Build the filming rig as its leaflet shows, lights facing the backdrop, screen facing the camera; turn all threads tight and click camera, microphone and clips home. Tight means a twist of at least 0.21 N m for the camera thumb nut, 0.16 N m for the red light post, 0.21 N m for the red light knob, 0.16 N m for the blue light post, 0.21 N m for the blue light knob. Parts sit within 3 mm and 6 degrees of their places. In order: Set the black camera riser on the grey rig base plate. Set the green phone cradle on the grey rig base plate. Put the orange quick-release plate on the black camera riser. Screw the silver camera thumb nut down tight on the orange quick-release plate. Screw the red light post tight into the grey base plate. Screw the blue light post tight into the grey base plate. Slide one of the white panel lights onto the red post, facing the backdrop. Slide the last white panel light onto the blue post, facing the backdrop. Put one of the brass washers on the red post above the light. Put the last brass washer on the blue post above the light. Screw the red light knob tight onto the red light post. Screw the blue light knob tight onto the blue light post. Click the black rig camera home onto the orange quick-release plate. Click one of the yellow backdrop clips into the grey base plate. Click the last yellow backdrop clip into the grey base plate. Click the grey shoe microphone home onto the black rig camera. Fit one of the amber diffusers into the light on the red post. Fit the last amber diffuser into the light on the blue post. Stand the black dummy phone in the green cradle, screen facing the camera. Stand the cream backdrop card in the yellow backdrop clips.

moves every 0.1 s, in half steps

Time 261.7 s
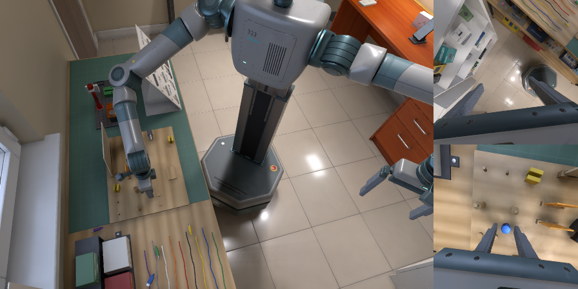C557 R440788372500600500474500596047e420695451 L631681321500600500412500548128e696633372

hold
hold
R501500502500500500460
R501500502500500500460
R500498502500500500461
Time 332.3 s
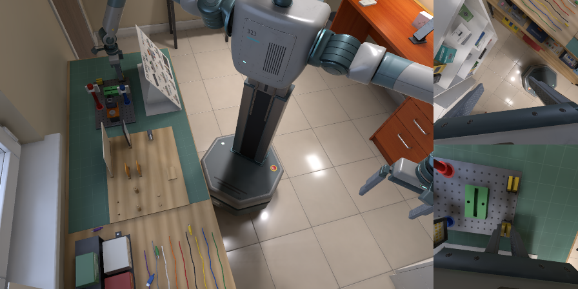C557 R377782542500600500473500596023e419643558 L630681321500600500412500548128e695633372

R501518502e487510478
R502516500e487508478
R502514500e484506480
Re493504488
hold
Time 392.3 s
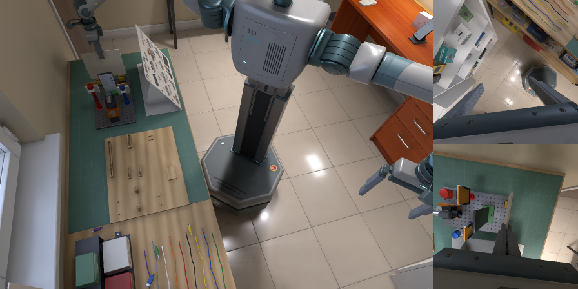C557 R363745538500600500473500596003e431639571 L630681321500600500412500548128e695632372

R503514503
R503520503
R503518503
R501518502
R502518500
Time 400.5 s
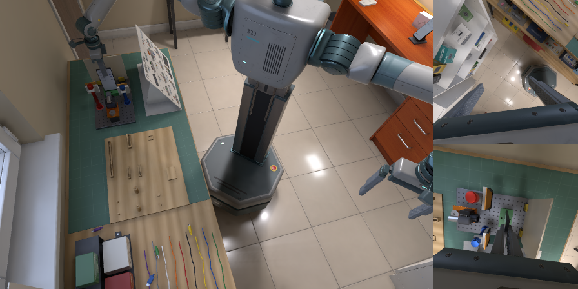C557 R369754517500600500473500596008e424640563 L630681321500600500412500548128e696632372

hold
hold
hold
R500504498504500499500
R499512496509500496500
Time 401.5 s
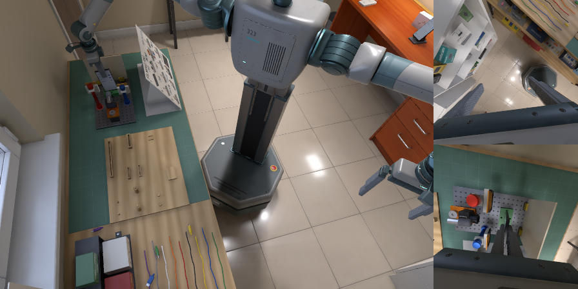C557 R368755515505600507473494596008e419642558 L630681321500600500412500548128e696632372

R501498494498500500500
R496498499494500499500
R490500506492500500500
R495502511488500505500
R505504514489500510500
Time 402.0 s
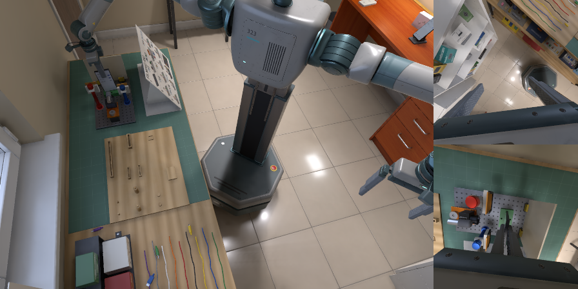C557 R367755515505600505473497596008e419641558 L630681321500600500412500548128e695632372

R510504511491500510500
R511502507
R507502504497500503500
hold
hold
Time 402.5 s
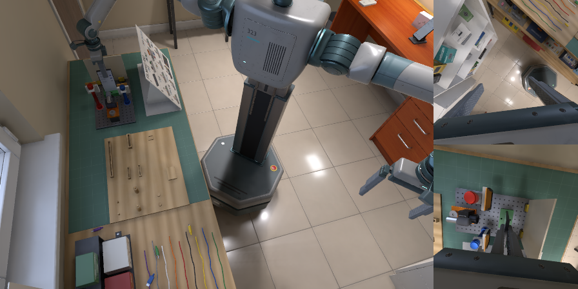C557 R369756517500600500473500596008e422640561 L630681321500600500412500548128e696632372

hold
hold
hold
R502496500
R502500500
R503508497502500500500
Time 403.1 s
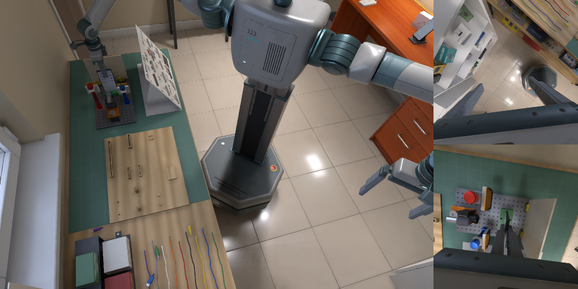C557 R369756517500600500473500596008e422640562 L630681321500600500412500548128e696632372

R503514497
R503514497502500500500
R502510499
R502506499
R502504500
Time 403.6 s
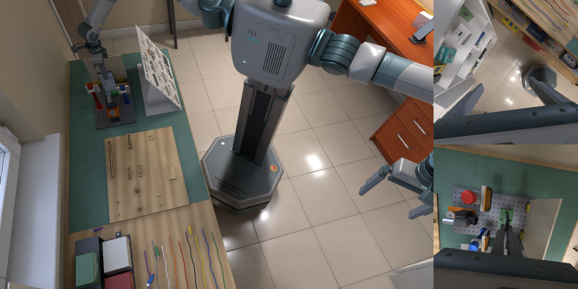C557 R369759516500600502473498596008e421641560 L630681321500600500412500548128e695632372

hold
hold
hold
R502500500500500500530
hold
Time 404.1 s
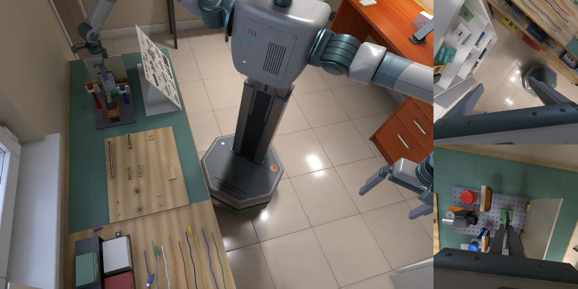C557 R369760516500600502473498596028e420641559 L630681321500600500412500548128e696632372

hold
hold
hold
R502498500
R502496500
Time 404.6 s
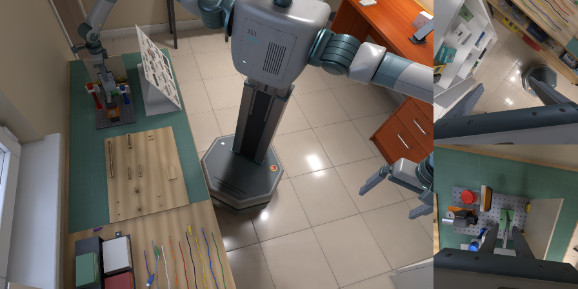C557 R369760516500600502473498596038e420641559 L630681321500600500412500548128e696632372

R502480500e509502513
R501460502
R501438502
R507420504
R527400508498500500500
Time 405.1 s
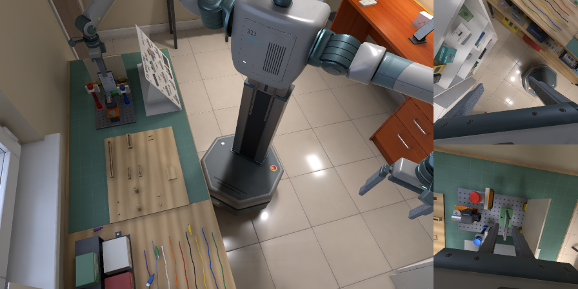C557 R369749516499600502473498596038e424639563 L630681321500600500412500548128e696632372

R552386514e563466564
R580382525e579460574
R600386530e592460579
R607394534498500500500
R604406531
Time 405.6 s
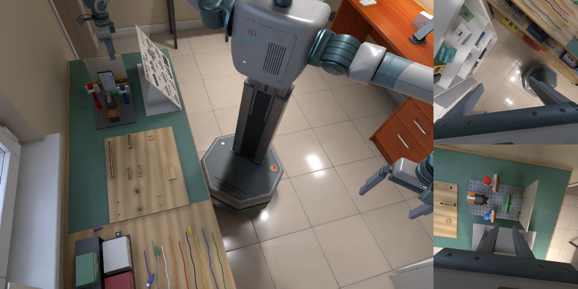C557 R385727521499600501473499596038e441631578 L630681321500600500412500548128e695632372

R586432527
R567460520
R540482512
hold
hold
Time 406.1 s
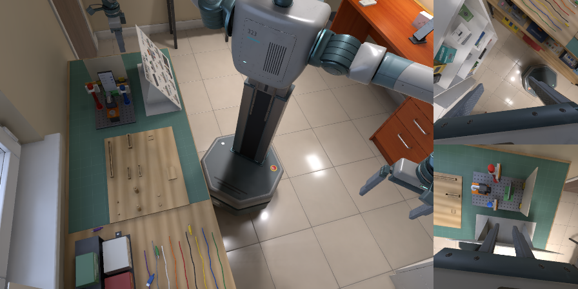C557 R398718524499600500473499596038e452626585 L630681321500600500412500548128e695632372

hold
hold
hold
hold
hold
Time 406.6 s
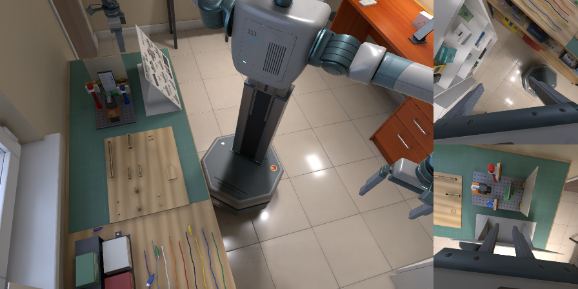C557 R398718524499600500473500596038e452626585 L630681321500600500412500548128e695632372

R501500502
hold
hold
hold
hold
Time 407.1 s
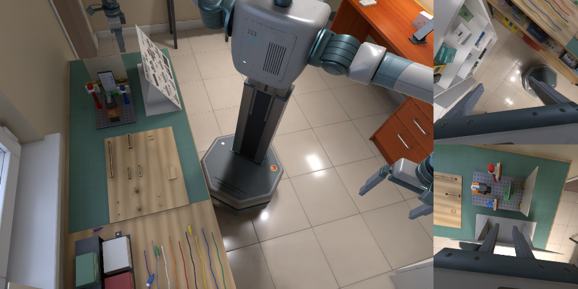C557 R398718524499600500473500596038e452626585 L630681321500600500412500548128e695632372

hold
hold
hold
hold
hold
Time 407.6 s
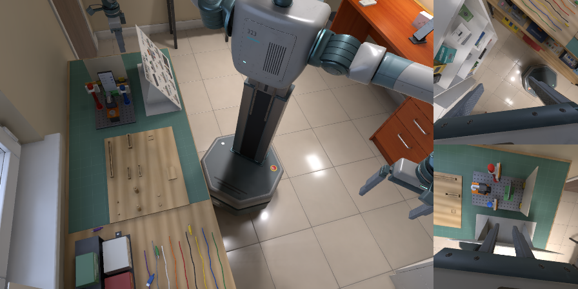C557 R398718524499600500473500596038e452626585 L630681321500600500412500548128e695632372

hold
hold
hold
hold
hold
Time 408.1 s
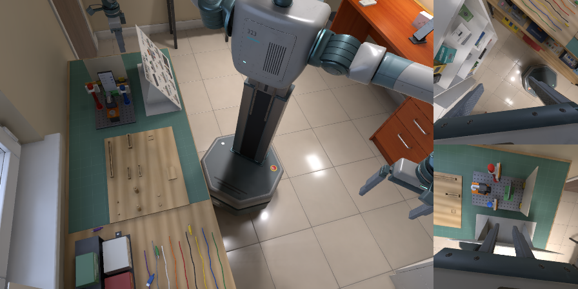C557 R398718524499600500473500596038e452626585 L630681321500600500412500548128e695632372

done
